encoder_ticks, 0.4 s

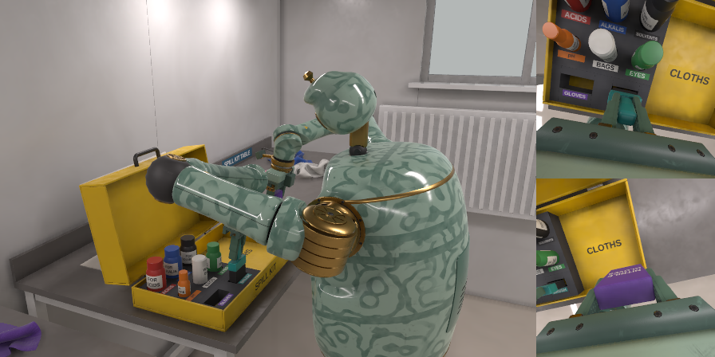R joints 135 63 -119 134 -115 91 -138, 405 -255 175, 21 1 -98, 0 -100 -1, 68. L joints 115 8 -105 112 115 -90 132, 402 -18 120, 21 1 -98, 3 -100 0, 21. Torso joints 288. Base. Camera -159 943 667, 42 -86 -30, -90 -43 -1
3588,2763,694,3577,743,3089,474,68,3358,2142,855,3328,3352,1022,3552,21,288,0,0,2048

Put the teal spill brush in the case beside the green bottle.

3588,2763,694,3577,743,3089,473,56,3345,2138,846,3327,3333,1029,3556,8,288,0,0,2048
